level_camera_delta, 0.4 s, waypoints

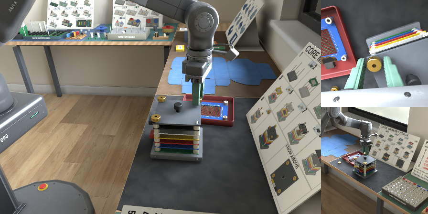R 96 362 667, 0 100 0, -38 0 -93, 31. Base. Camera 1241, -2 50 86, 100 4 0

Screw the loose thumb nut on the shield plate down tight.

R500500500500512499472 B500500500
